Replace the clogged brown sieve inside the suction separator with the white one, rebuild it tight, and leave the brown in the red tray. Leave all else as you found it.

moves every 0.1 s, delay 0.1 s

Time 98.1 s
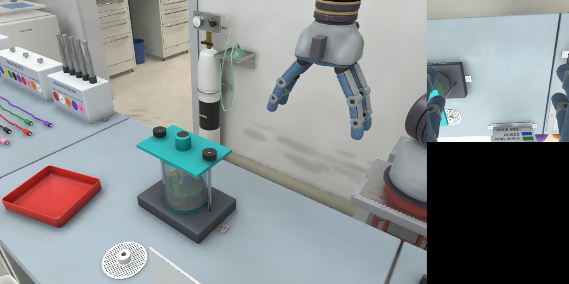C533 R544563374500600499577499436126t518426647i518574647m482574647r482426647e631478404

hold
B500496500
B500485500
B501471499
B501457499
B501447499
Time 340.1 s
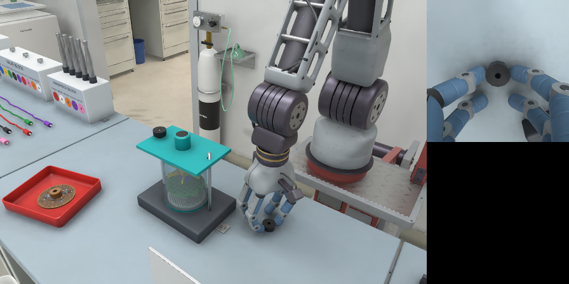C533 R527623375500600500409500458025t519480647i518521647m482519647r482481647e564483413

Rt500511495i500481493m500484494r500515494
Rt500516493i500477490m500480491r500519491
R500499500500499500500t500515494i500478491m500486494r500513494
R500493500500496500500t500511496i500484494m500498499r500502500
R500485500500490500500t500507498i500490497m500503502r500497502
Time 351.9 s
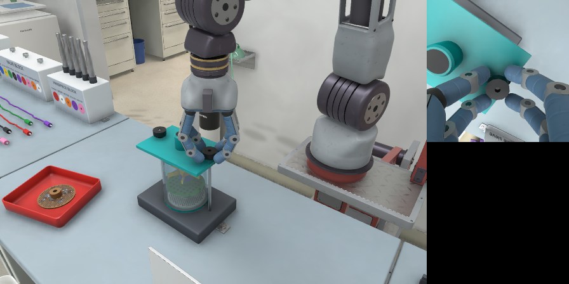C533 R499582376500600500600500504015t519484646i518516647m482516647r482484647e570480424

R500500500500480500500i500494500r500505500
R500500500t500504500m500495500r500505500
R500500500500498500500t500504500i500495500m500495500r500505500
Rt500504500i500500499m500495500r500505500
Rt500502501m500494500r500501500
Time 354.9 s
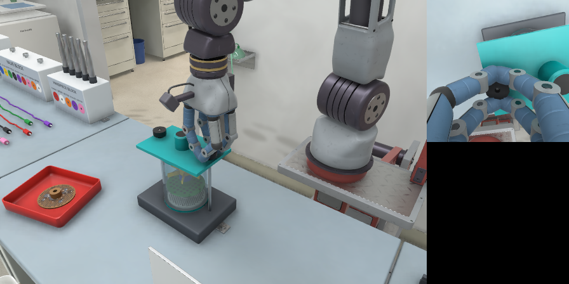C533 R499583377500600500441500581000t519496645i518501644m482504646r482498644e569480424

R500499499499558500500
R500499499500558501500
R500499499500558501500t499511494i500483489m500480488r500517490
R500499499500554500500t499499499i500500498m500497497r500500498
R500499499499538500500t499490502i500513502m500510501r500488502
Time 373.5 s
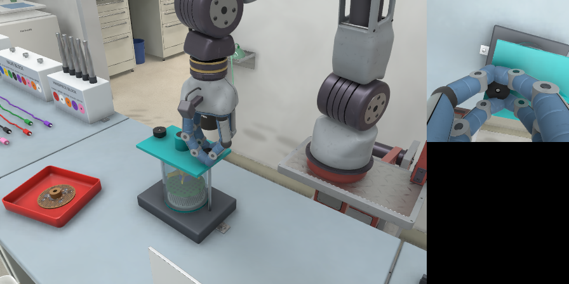C533 R499583376500600500412500548000t520492648i518499644m482510648r482503643e569480424

R501499499500557500500t499525485i500475482m500462477r500523484
R501501500500557500500t499524486i500479485m500463478r500519486
R501503500500557500500t499526485i500477484m500461476r500521484
R500503500500557500500i500479486r500518486
R500505501500557499500i500479485m500458475
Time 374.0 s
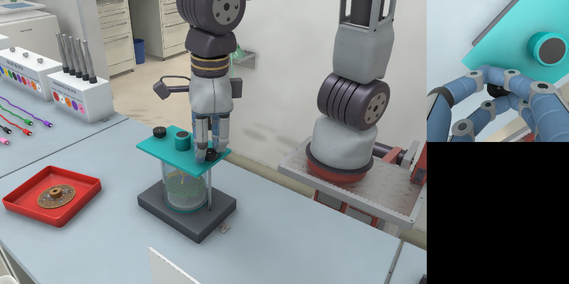C533 R499582376499600499494501600000t519489648i518496642m482515649r482507642e570480424

R500505501500557499500m500463477r500521485
R501505501500548499500
R501505501501528500500m500461477
Rt499527485i500482486m500465479r500518486
Rt499514492i500495495m500480489r500505495
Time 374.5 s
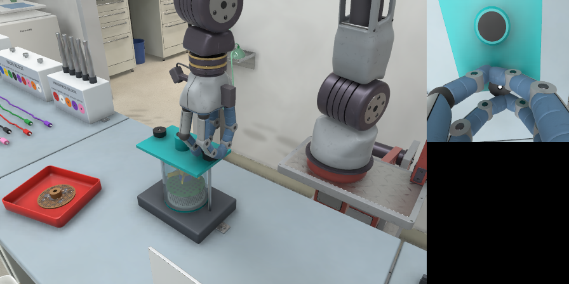C533 R499582376500600499570501571000t519489648i518497643m482510648r482504643e570480424

Rt500497497i500515502m500501497r500484502
Rt500488500i500524505m500513500r500475504
Rt500488500i500524505m500514500r500474504
Ri500525506m500511501r500477504
Rt500498500i500515503m500504500r500491501
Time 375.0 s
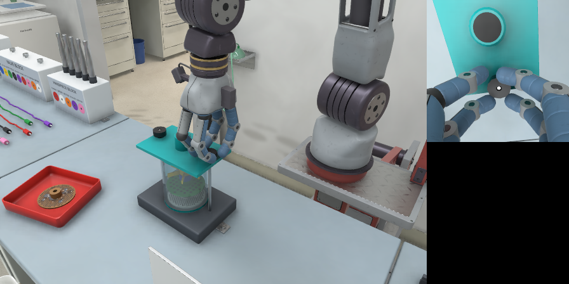C533 R499582376500600500571500570016t519480647i518513644m482518647r482484645e570480424

Ri500503501r500500501
Ri500497500m500499500
Rt500501500i500495500r500504500
hold
Rm500499500
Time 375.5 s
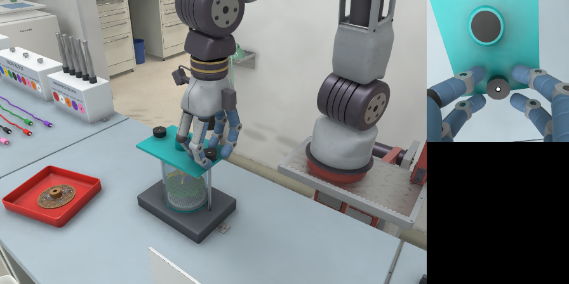C533 R499583376500600500571500570028t519478647i518523647m482522647r482478647e569480424

Ri500499500
Rt500501500i500499500m500499500r500501500
Rm500499500
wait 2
R500495500t500497500i500503500m500503500r500497500
R500489500t500493500i500506500m500506500r500494500
R501483501t500491500i500509500m500509500r500491500
R502479502t500490500i500511500m500511500r500489500
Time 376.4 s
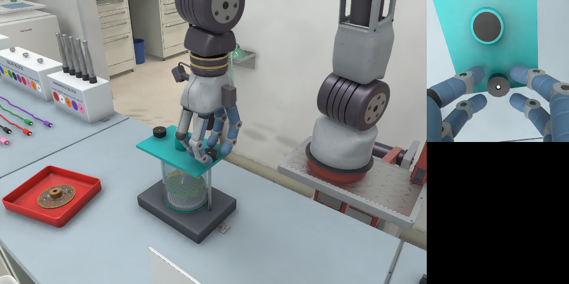C533 R499581376500600500571500570030t519477647i518523647m482523647r482477647e570480424

R504473506t500489500i500512500m500512500r500488500
R507468509t500491500i500509500m500509500r500491500
R509465511m500506500
R509466510
R507473508
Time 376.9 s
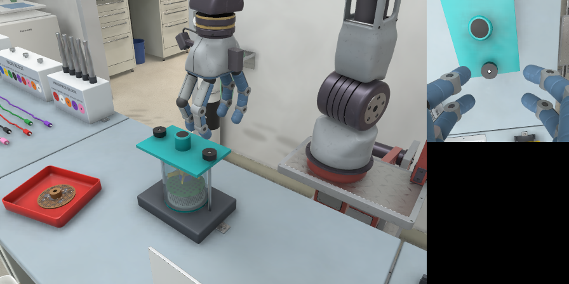C533 R502566380500600500571500570058t519462647i518537647m482537647r482463647e578479430

R504483505r500499500
R501493502
hold
R500500500
hold
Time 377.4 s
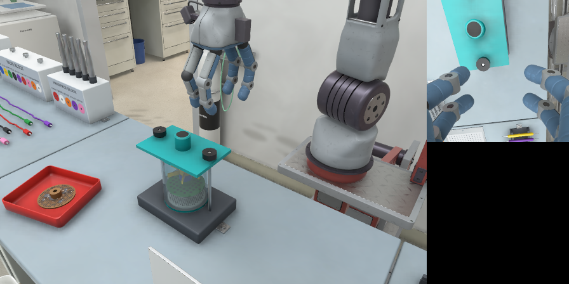C533 R504558382500600500571500570060t519462647i518537647m482538647r482462647e582478432

hold
hold
hold
hold
hold
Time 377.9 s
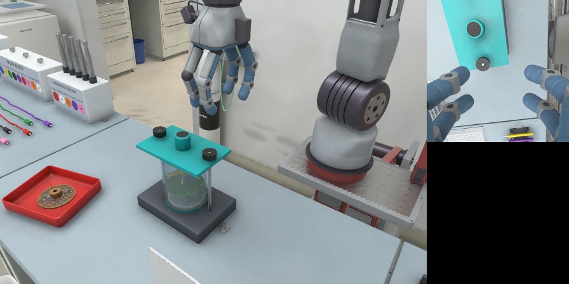C533 R504558382500600500571500570060t519462647i518537647m482538647r482462647e582478432

hold
hold
hold
hold
hold
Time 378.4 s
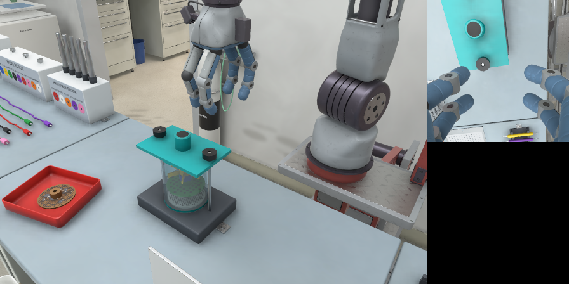C533 R504558382500600500571500570060t519462647i518537647m482538647r482462647e582478432

done
